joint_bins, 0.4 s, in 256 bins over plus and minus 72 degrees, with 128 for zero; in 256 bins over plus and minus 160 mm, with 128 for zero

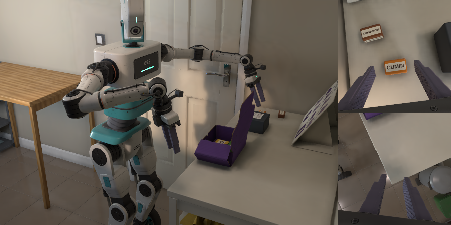R joints 81 66 -69 100 94 -90 -28, 484 -322 1022, 14 20 -97, 87 -49 2, 35. L joints 52 73 -51 74 80 -66 -1, 546 566 924, 41 1 -91, 3 -100 0, 81. Torso joints 396. Base. Camera 1112 -1402 1694, -47 79 -39, 86 52 0

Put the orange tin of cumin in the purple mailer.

128 128 128 128 128 128 128 70 123 121 127 119 126 136 124 161 128 128 128 128
